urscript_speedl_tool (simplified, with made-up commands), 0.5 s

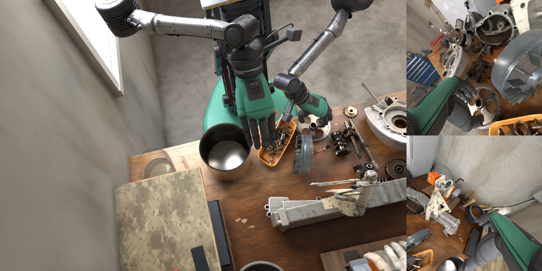R 34 702 352, 0 100 0, 19 0 -98, 96, tips 15 -12 123, 21 106 124, 4 106 125, -13 107 122, -28 104 102. L 218 1061 512, -1 100 0, -97 -1 25, 46, tips 15 -16 124, 21 -77 125, 4 -77 125, -12 -78 122, -27 -80 109. Camera 1107, -14 90 41, 99 15 0

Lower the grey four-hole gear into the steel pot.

right: speedl(in_tool([0.000, 0.000, 0.000, 0.00, 0.00, 0.00]), a=5)
right: rq_move(0)
right: set_thumb([0.000, 0.000, 0.000])
right: set_index([0.000, 0.000, 0.000])
right: set_middle([0.000, 0.000, 0.000])
right: set_ring([0.000, 0.000, 0.000])
right: set_little([0.000, 0.000, 0.000])
left: speedl(in_tool([0.002, -0.011, 0.018, 0.01, 0.00, -0.01]), a=5)
left: rq_move(133)
left: set_thumb([0.000, 0.000, 0.000])
left: set_index([0.000, 0.000, 0.000])
left: set_middle([0.000, 0.000, 0.000])
left: set_ring([0.000, 0.000, 0.000])
left: set_little([0.000, 0.000, 0.000])
